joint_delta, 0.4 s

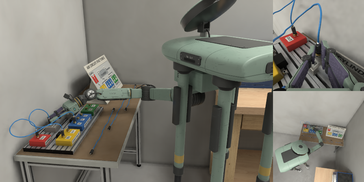R joints -3 75 -81 87 -80 31 -27, 575 637 883, -19 92 -35, 98 20 0, 13. Torso joints 599. Base. Camera -723 735 1462, 86 -40 -33, -43 -90 -2

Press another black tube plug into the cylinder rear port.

R502498502502501497498515 B500500500
